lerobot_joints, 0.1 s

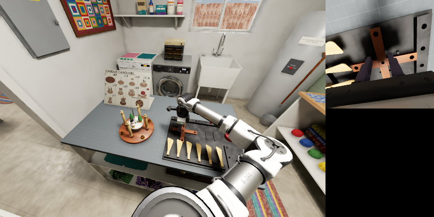R joints 53 87 -92 107 -93 89 -36, 722 6 874, 0 1 -100, 100 0 0, 38. Torso joints 642. Base. Camera 252 18 1441, 73 16 -66, 21 -98 0
{"j1.pos": 53.4, "j2.pos": 87.3, "j3.pos": -91.7, "j4.pos": 107.4, "j5.pos": -92.6, "j6.pos": 88.7, "j7.pos": -36.0, "grip.pos": 34, "t1.pos": 642.1, "forward.pos": 0.0, "left.pos": 0.0, "turn_left.pos": 0.0}

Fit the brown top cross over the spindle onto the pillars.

{"j1.pos": 53.0, "j2.pos": 86.2, "j3.pos": -93.6, "j4.pos": 106.6, "j5.pos": -94.4, "j6.pos": 87.4, "j7.pos": -36.3, "grip.pos": 34, "t1.pos": 642.1, "forward.pos": 0.0, "left.pos": 0.0, "turn_left.pos": 0.0}
